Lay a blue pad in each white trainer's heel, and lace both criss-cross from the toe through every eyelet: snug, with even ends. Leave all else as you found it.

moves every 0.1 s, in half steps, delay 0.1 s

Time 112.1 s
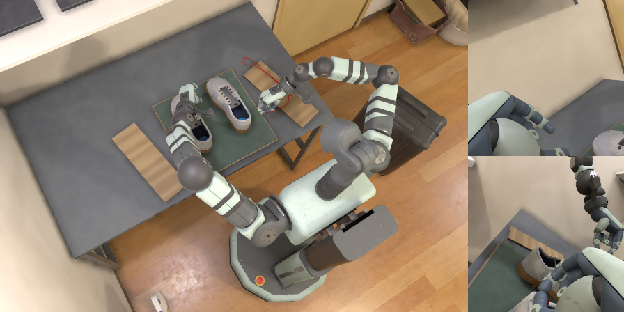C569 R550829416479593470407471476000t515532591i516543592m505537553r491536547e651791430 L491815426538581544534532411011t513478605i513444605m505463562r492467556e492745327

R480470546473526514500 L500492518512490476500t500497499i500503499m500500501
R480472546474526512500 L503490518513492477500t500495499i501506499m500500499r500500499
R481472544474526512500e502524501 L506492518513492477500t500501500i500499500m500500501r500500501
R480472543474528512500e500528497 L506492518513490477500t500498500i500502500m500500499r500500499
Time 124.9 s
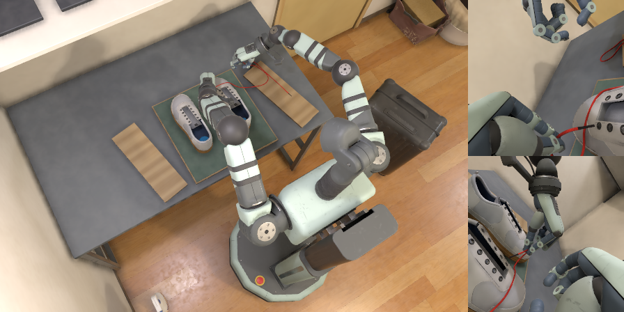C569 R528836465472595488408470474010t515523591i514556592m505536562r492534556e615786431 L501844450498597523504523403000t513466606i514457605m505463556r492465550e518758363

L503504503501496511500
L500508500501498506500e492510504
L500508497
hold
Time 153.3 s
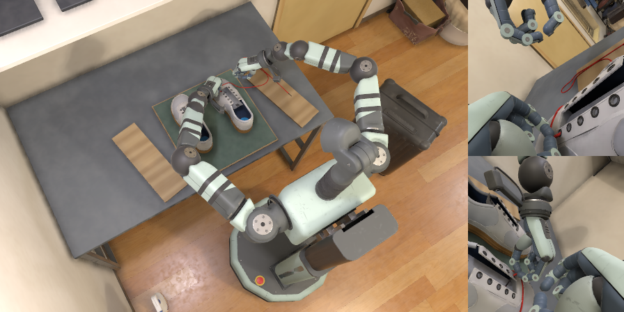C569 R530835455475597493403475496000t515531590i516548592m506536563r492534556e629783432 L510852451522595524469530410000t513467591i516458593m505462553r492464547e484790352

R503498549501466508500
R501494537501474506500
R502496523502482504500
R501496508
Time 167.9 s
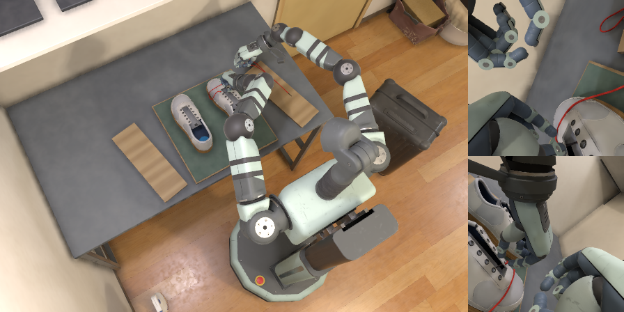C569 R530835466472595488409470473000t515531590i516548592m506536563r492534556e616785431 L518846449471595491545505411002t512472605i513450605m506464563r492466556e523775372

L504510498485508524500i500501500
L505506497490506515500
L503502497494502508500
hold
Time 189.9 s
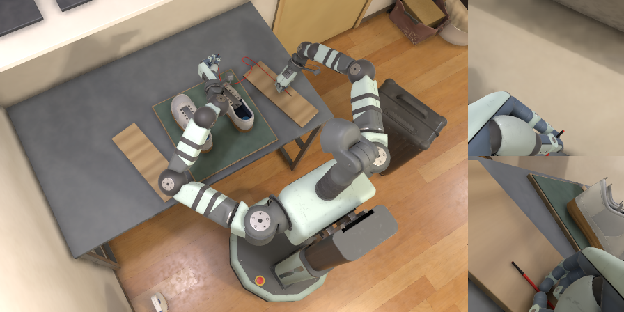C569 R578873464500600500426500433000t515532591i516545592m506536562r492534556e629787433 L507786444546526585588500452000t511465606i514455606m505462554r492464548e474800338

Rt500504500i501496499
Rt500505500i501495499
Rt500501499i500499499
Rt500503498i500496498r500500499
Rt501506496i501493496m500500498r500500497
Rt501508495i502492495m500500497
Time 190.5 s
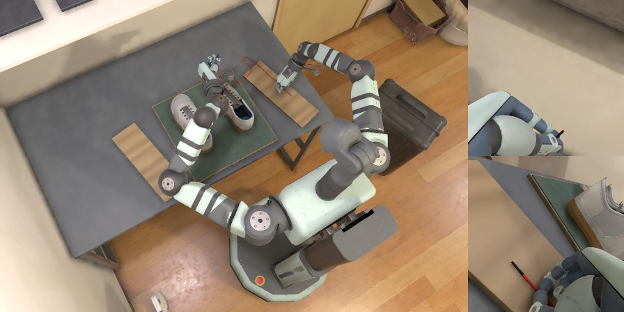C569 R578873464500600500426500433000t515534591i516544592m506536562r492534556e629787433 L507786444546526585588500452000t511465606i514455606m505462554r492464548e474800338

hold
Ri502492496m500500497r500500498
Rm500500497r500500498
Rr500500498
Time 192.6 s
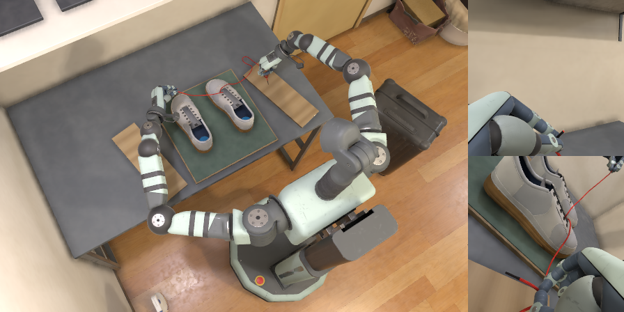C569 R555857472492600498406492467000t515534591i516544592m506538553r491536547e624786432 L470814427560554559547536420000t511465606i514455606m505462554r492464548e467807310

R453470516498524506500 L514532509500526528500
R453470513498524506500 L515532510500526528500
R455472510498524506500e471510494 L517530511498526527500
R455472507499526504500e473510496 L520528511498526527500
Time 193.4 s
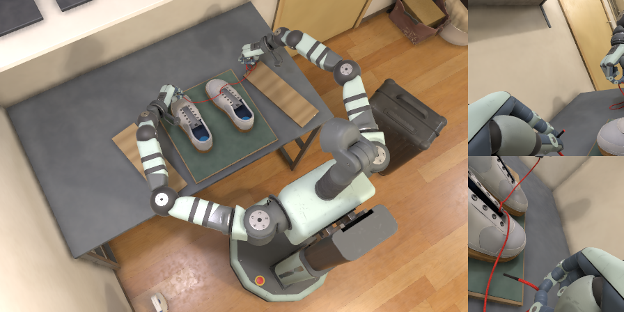C569 R535845477484599499401484503000t515534591i516544592m506538553r491536547e617787431 L475828431551577538498546411000t511465606i514455606m505462554r492464548e469802324

R469492477499524504500 L539518519500526528500
R470494470498526506500 L543512520500526528500
R474500463496524505500 L548508524499526530500
R478502458498524506500 L552506525499526530500
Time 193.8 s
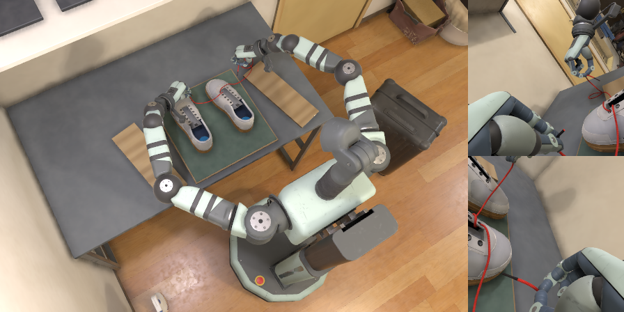C569 R527844473481598500404482520000t515534591i516544592m506538553r491536547e618786431 L482832435541586530472543414000t511465606i514455606m505462554r492464548e472798332

R482504459499522504500 L552506525498524527500e529480555
R482502462499520504500 L552506525500524526500
R486500470497514503500 L545504521499520523500
R491498480499508502500 L531500513500514516500
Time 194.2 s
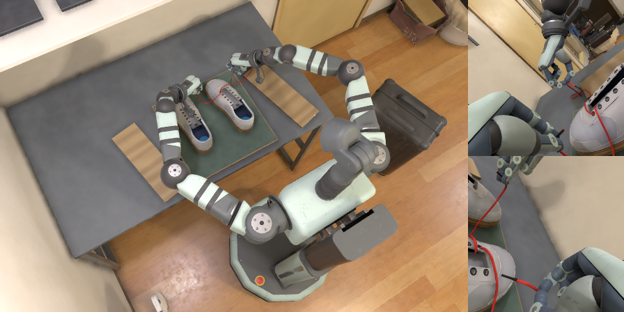C569 R523845465478598502409479536000t515534591i516544592m506538553r491536547e620787432 L492835440527593523449535421000t511465606i514455606m505462554r492464548e477793343

R497500487500506500500 L519500505500508510500
hold
hold
hold
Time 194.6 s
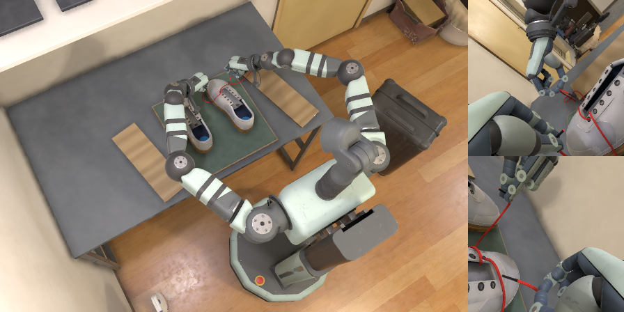C569 R521845463478597502411479540000t515534591i516544592m506538553r491536547e620787432 L497835443521595522441530425000t511465606i514455606m505462554r492464548e480790346

hold
hold
L504500498
hold
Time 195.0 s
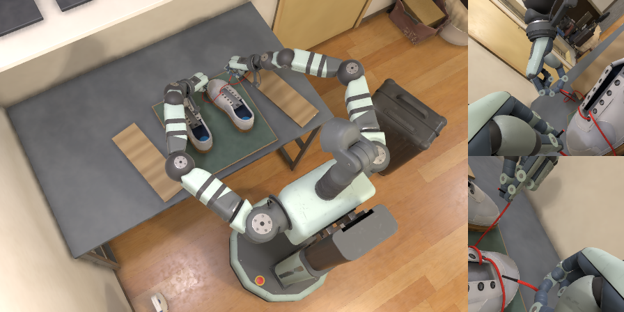C569 R521845463478597502411479540000t515534591i516544592m506538553r491536547e620787432 L496835443521595522441530425000t511465606i514455606m505462554r492464548e480790346

hold
hold
hold
hold
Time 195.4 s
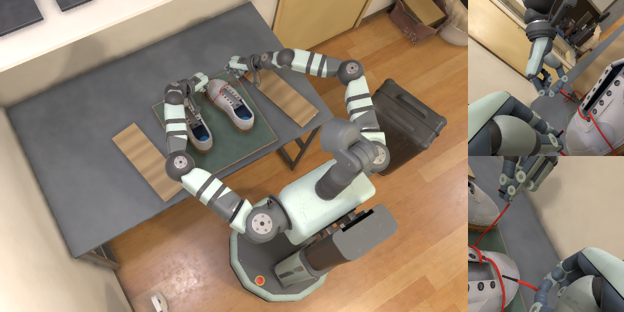C569 R521845463478597502411479540000t515534591i516544592m506538553r491536547e620787432 L497835443521595522441530425000t511465606i514455606m505462554r492464548e480790346

hold
hold
R501500498506500499500
R500500500511500496500
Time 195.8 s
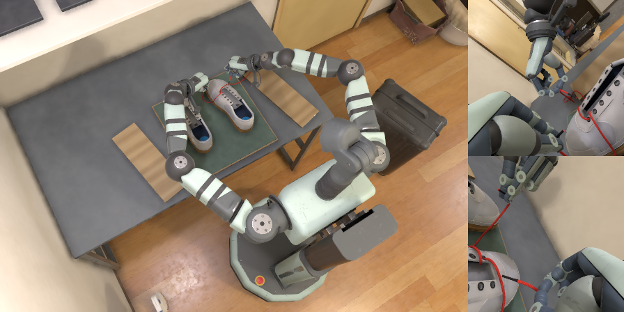C569 R521845463478597502411479540000t515534591i516544592m506538553r491536547e620787432 L497835443521595522441530425000t511465606i514455606m505462554r492464548e480790346

R498502499519500492500
R497504497522500492500
R498510496518500494500
R500512497509500495500
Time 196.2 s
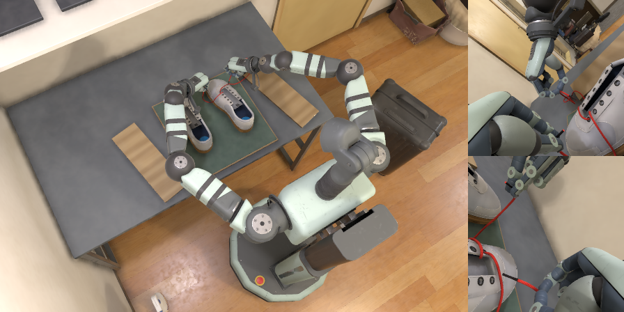C569 R521846463482597513410478538000t515534591i516544592m506538553r491536547e618785431 L497835443521595522441530425000t511465606i514455606m505462554r492464548e480790346

R501510498
hold
hold
hold
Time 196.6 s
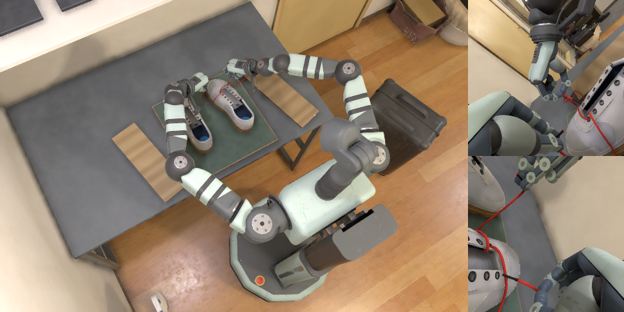C569 R521848463484597517410479537000t515534591i516544592m506538553r491536547e617786431 L497835443521595522441530425000t511465606i514455606m505462554r492464548e480790347

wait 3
R504502498
R504504498
R504504498
R503502497
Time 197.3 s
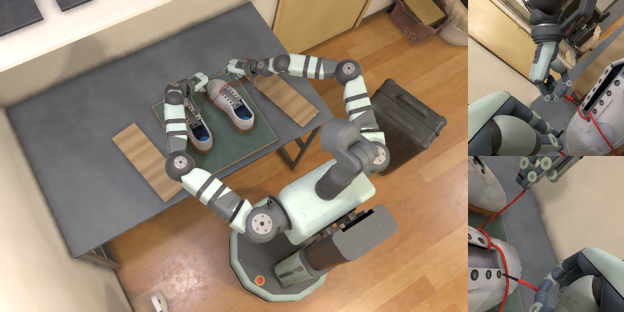C569 R521848463484597517410479537000t515534591i516544592m506538553r491536547e617786431 L497835443521595522441530425000t511465606i514455606m505462554r492464548e480790346

R501502496
R499502494
R499504494
R499504492
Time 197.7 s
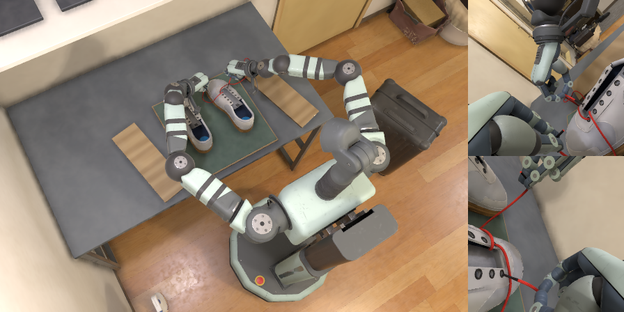C569 R521849463484597517410479537000t515534591i516544592m506538553r491536547e617786431 L497835443521595522441530425000t511465606i514455606m505462554r492464548e480790346

R499504492
R499504492
hold
hold
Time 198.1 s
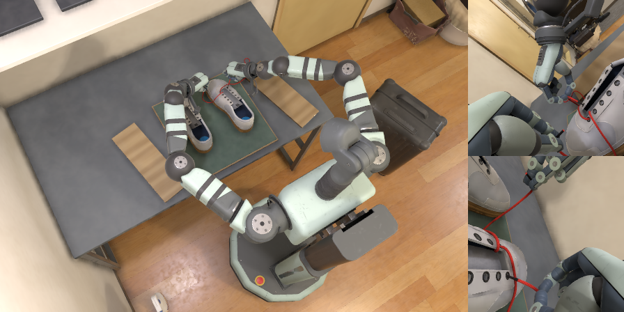C569 R520850462484597517410479537000t515534591i516544592m506538553r491536547e617787431 L497835443521595522441530425000t511465606i514455606m505462554r492464548e480790346

hold
R500502497499494502500
R498504499496488502500 L504498498
R497510500492480504500 L511498496500496500500
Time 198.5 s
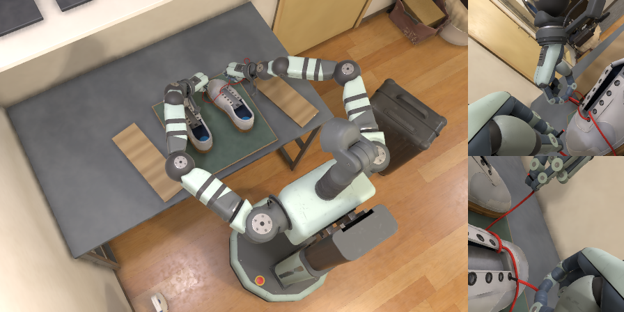C569 R520850461484597517410479537000t515534591i516544592m506538553r491536547e617787431 L497835443521595522441530425000t511465606i514455606m505462554r492464548e480790347

R494514501488474505500 L519498492497490500500
R492518501485470506500 L531496487494480501500
R492516501485470506500 L542496483494472501500
R494512498488476505500 L551494480494466501500
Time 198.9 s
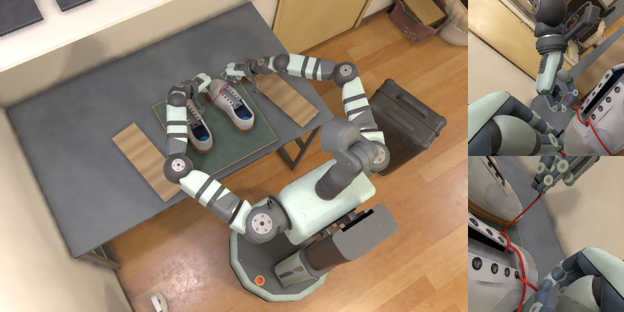C569 R519854462479598506405478522000t515534591i516544592m506538553r491536547e616791431 L500835442519596521447528420000t511465606i514455606m505462554r492464548e478790344

R498506499492484504500 L553494479493464502500e490506484
L556492479493464502500e500500500
L555494481493464502500e505496509
R501498498502500501500 L555492481493464502500e510490516
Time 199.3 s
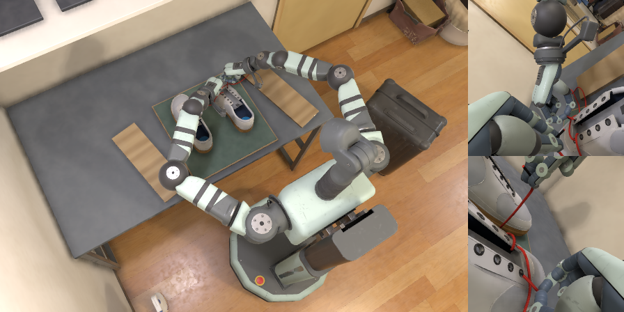C569 R517855461476597496403477511000t515534591i516544592m506538553r491536547e613794431 L510834438514597520468523408000t511465606i514455606m505462554r492464548e475791340

L555494481492464504500
L555494481492464504500
R501498498500500500500 L554498482493464502500
L551508482493466502500
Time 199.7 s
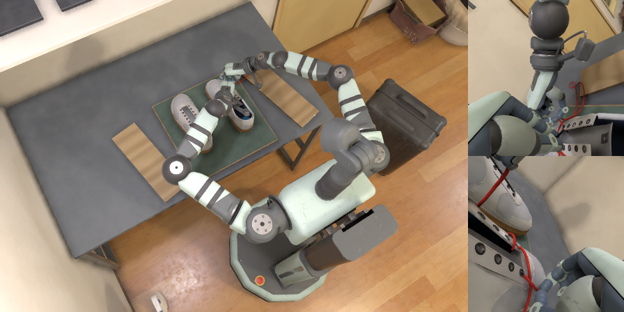C569 R517855461476597497403476511000t515534591i516544592m506538553r491536547e613794431 L521834434507598517493517402000t511465606i514455606m505462554r492464548e479788344

L544522484494470501500
L526538488497482500500
R501498498 L513550490
L505544491e497532503
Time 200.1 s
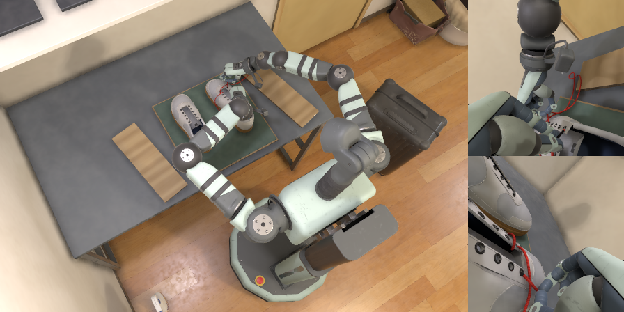C569 R518856461476597497403476511000t515534591i516544592m506538553r491536547e613794431 L530838431503599514513513402000t511465606i514455606m505462554r492464548e485785352

L505532491e497530503
R501498493 L505522491
R502496488 L506518492
R501496486 L502512494
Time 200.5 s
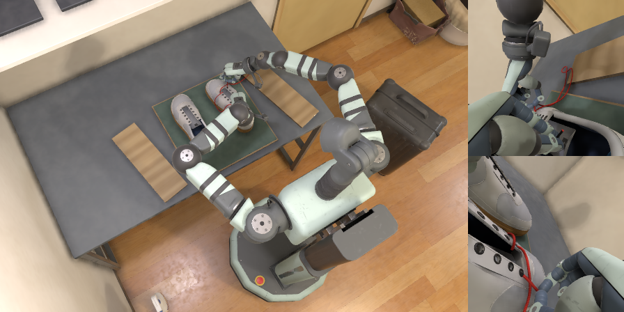C569 R517856461476597497403476510000t515534591i516544592m506538553r491536547e613794431 L531846429503599514513513402000t511465606i514455606m505462554r492464548e485790353

R499496486
R499498489
L501496498
L499488502
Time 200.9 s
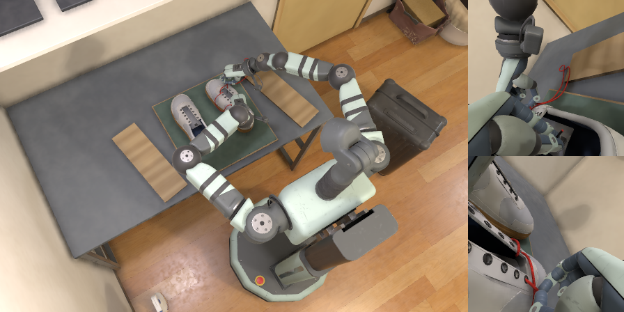C569 R517855459476597497403476510000t515534591i516544592m506538553r491536547e614793431 L531848429503599514513513402000t511465606i514455606m505462554r492464548e484791352

L496476505
L495464506
L495456506
L486446507500506500500
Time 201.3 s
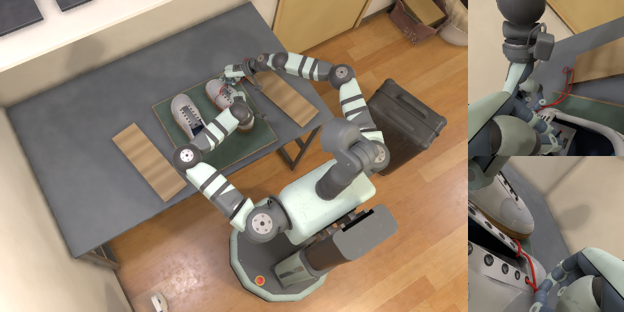C569 R517855459476597497403476511000t515534591i516544592m506538553r491536547e614793431 L530844430503599514513513402000t511465606i514455606m505462554r492464548e485789352

L475444508503516500500
L460462511506526499500
L450486513507534498500e463528457
L444500514508538496500
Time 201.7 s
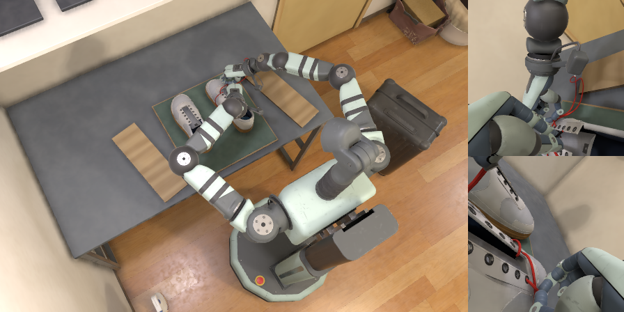C569 R517855459476597497403476511000t515534591i516544592m506538553r491536547e614793431 L525834432504599515503515401000t511465606i514455606m505462554r492464548e482785348

L443504515508538496500
L443504518508538499500
L446502518508538499500
L446502518510540498500
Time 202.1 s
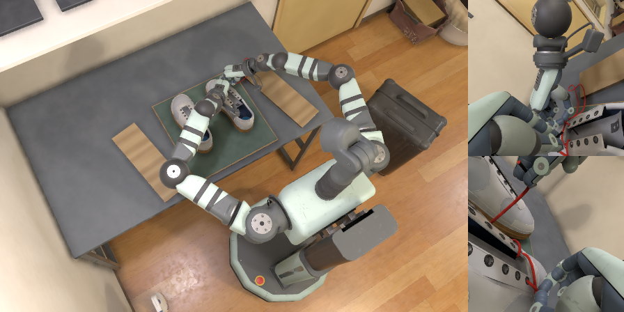C569 R517855459476597497403476511000t515534591i516544592m506538553r491536547e614793431 L515834436511598519480520404000t511465606i514455606m505462554r492464548e476790340

L448504516510540498500
L449504518507538498500
L453502516506534499500
L465500510506526499500
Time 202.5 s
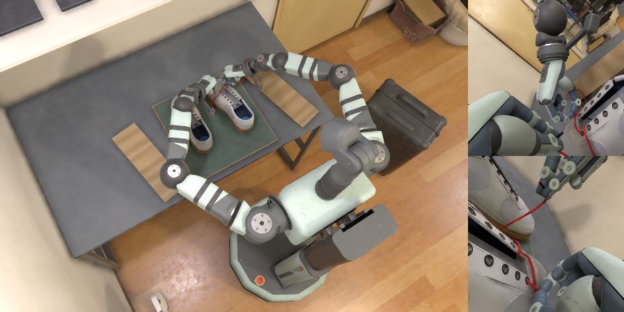C569 R517855459476597497403476511000t515534591i516544592m506538553r491536547e614793431 L502835440518596521452527417000t511465606i514455606m505462554r492464548e477791342

L478498505506518499500
L492498501
L498498499
hold
